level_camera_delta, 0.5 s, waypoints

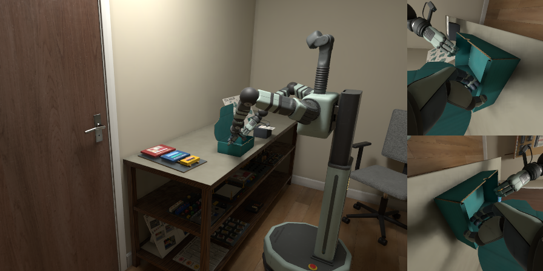R 306 556 1865, -40 83 39, -54 13 -83, 22, tips 13 23 104, 18 57 104, 4 58 104, -10 57 101. L 180 558 1672, -48 86 19, -46 -6 -88, 23, tips 13 -22 104, 17 -58 105, 4 -58 104, -10 -59 102. Base. Camera 1413, 1 29 96, 100 -2 0

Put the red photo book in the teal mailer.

R571437530501509488509t500494501i500505501m499503501r500505501 L520439463501485492513t499508501i500493500m500494501r500494500 B500500500
